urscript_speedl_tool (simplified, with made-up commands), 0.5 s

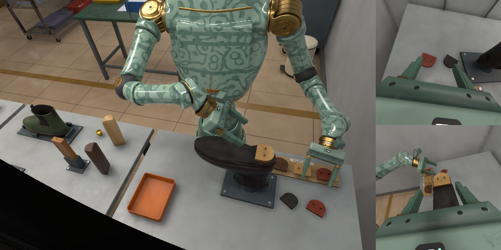R 104 570 478, 76 61 -24, -29 -1 -96, 80. L 373 799 423, -42 55 -72, -86 1 50, 75. Base. Camera 887, -8 74 67, 99 11 0

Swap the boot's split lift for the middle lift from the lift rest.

right: speedl(in_tool([0.030, 0.000, 0.116, 0.00, 0.00, 0.00]), a=5)
right: rq_move(69)
left: speedl(in_tool([-0.105, 0.091, -0.102, 0.29, 0.00, -0.19]), a=5)
left: rq_move(73)
set_base([0.000, 0.000, 0.000])
